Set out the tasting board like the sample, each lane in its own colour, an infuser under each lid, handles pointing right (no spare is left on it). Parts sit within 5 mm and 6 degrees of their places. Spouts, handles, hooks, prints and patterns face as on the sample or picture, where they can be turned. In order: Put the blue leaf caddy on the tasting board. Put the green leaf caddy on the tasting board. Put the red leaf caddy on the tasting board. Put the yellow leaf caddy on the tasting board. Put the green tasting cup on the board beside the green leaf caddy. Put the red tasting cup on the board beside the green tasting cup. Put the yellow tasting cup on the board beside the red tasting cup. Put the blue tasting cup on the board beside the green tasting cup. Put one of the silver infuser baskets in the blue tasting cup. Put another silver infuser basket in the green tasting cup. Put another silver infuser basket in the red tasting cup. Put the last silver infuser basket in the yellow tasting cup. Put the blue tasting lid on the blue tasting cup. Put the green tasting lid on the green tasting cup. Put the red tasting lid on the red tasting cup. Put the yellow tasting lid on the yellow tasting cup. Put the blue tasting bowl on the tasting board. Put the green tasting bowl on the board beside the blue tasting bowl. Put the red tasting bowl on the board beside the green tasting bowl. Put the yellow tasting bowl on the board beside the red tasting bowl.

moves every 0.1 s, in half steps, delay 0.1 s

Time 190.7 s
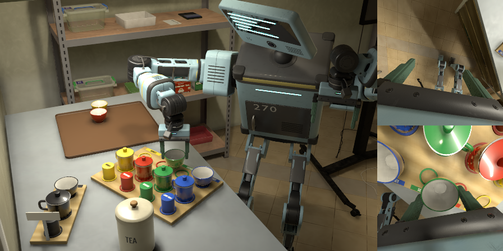C528 R488707572499600501400499502077e450642638 L614654540500600500406500533110e687622541

R525502473
R511502489
hold
hold
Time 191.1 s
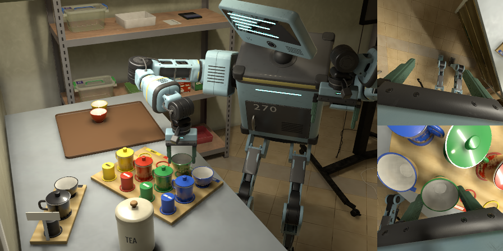C528 R491707569500600500400500502077e451641633 L614654540500600500406500533110e687622541

R500508500
R500518500498500500500
R500520500
R500516500
R500510500
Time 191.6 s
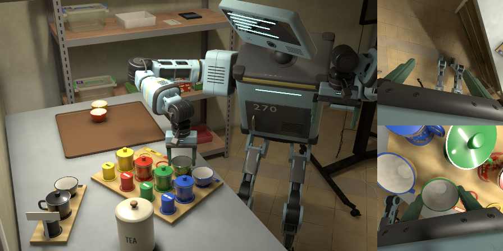C528 R491711568500600499400500502077e451643633 L614654540500600500406500533110e687623541

R500506500
R500504500
hold
hold
R500502500500500500511
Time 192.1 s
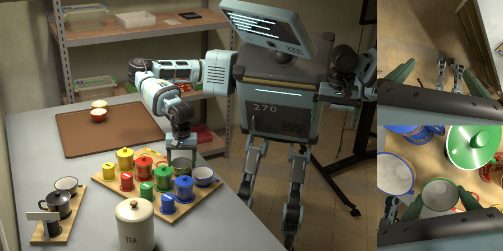C528 R491711568499600499400499502077e451643633 L614654540500600500406500533110e687622541

hold
hold
hold
hold
hold
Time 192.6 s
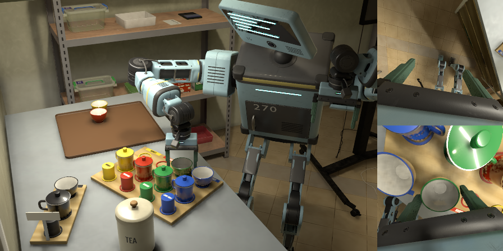C528 R491712568499600499400499502088e451643633 L614654540500600500406500533110e687623541

R500480500
R498460500e497494510
R494440505
R486434518
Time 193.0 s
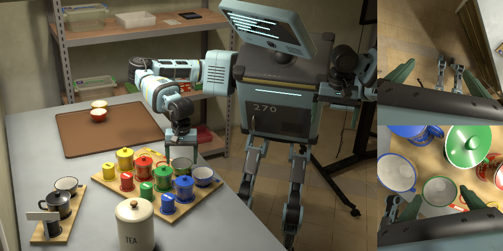C528 R491704569500600499400500501088e451641635 L614654540500600500406500533110e687623541

R466448540
R444472564500500500506
R433492577
R430502580
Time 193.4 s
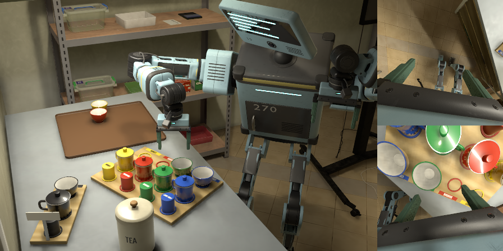C528 R481697581500600499400500501094e449642652 L614654540500600500406500533110e687623541

R430506580
R432508581
R430508581
R430506580
